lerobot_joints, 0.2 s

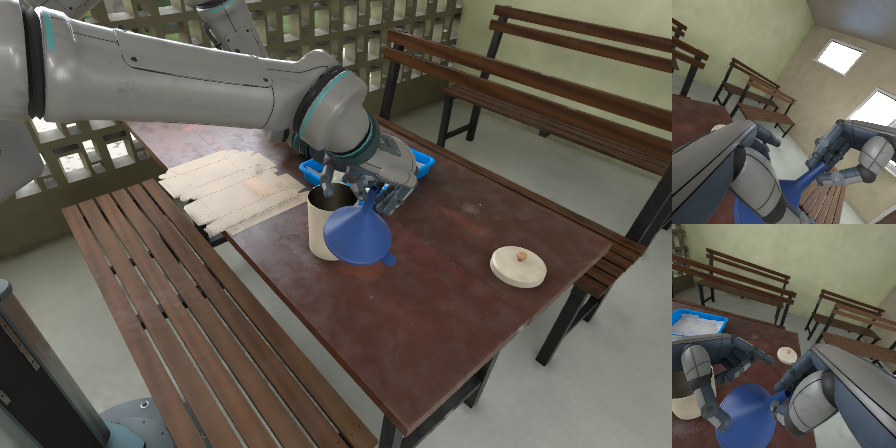R joints 115 -4 49 60 -24 -38 24, 623 176 287, -19 27 -94, 85 52 -2, 8, tips 15 34 121, 21 57 122, 3 56 123, -12 51 120, -28 53 107. L joints 128 8 -19 108 -74 86 79, 605 222 267, 40 -88 -24, -91 -41 1, 64, tips 15 10 122, 15 -103 119, 7 -36 86, -8 -30 76, -18 -32 69. Torso joints 845. Camera 670 -323 624, -15 77 -62, 98 20 1
{"right_j1.pos": 115.1, "right_j2.pos": -4.1, "right_j3.pos": 49.2, "right_j4.pos": 59.7, "right_j5.pos": -24.1, "right_j6.pos": -37.5, "right_j7.pos": 24.2, "right_grip.pos": 9, "right_thumb_x.pos": 15.1, "right_thumb_y.pos": 33.6, "right_thumb_z.pos": 121.3, "right_index_x.pos": 21.3, "right_index_y.pos": 57.0, "right_index_z.pos": 121.6, "right_middle_x.pos": 3.5, "right_middle_y.pos": 56.3, "right_middle_z.pos": 122.7, "right_ring_x.pos": -12.5, "right_ring_y.pos": 50.7, "right_ring_z.pos": 119.7, "right_little_x.pos": -27.8, "right_little_y.pos": 52.7, "right_little_z.pos": 106.8, "left_j1.pos": 128.0, "left_j2.pos": 8.1, "left_j3.pos": -18.6, "left_j4.pos": 108.4, "left_j5.pos": -74.4, "left_j6.pos": 86.0, "left_j7.pos": 78.6, "left_grip.pos": 69, "left_thumb_x.pos": 15.1, "left_thumb_y.pos": 10.0, "left_thumb_z.pos": 122.1, "left_index_x.pos": 15.4, "left_index_y.pos": -102.6, "left_index_z.pos": 118.8, "left_middle_x.pos": 6.7, "left_middle_y.pos": -36.2, "left_middle_z.pos": 85.7, "left_ring_x.pos": -8.1, "left_ring_y.pos": -30.1, "left_ring_z.pos": 76.1, "left_little_x.pos": -18.0, "left_little_y.pos": -32.1, "left_little_z.pos": 68.7, "t1.pos": 845.3}

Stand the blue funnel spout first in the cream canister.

{"right_j1.pos": 111.1, "right_j2.pos": -0.1, "right_j3.pos": 52.9, "right_j4.pos": 58.8, "right_j5.pos": -20.1, "right_j6.pos": -38.3, "right_j7.pos": 22.9, "right_grip.pos": 0, "right_thumb_x.pos": 15.5, "right_thumb_y.pos": 43.3, "right_thumb_z.pos": 118.2, "right_index_x.pos": 20.5, "right_index_y.pos": 51.5, "right_index_z.pos": 119.9, "right_middle_x.pos": 3.9, "right_middle_y.pos": 52.7, "right_middle_z.pos": 121.1, "right_ring_x.pos": -12.5, "right_ring_y.pos": 50.7, "right_ring_z.pos": 119.7, "right_little_x.pos": -27.7, "right_little_y.pos": 52.6, "right_little_z.pos": 106.9, "left_j1.pos": 127.4, "left_j2.pos": 10.2, "left_j3.pos": -19.2, "left_j4.pos": 107.6, "left_j5.pos": -77.5, "left_j6.pos": 88.6, "left_j7.pos": 78.5, "left_grip.pos": 70, "left_thumb_x.pos": 15.1, "left_thumb_y.pos": 10.2, "left_thumb_z.pos": 122.1, "left_index_x.pos": 15.4, "left_index_y.pos": -103.4, "left_index_z.pos": 118.9, "left_middle_x.pos": 6.7, "left_middle_y.pos": -36.5, "left_middle_z.pos": 86.2, "left_ring_x.pos": -8.6, "left_ring_y.pos": -30.4, "left_ring_z.pos": 76.8, "left_little_x.pos": -17.5, "left_little_y.pos": -32.6, "left_little_z.pos": 70.2, "t1.pos": 845.3}
